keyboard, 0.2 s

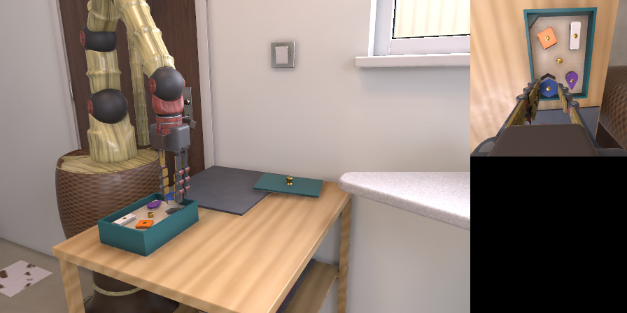R -175 338 904, -3 100 3, -87 -4 49, 40. Camera 436, -1 27 96, 100 3 0

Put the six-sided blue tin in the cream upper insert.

> a1 f19 s1 x8
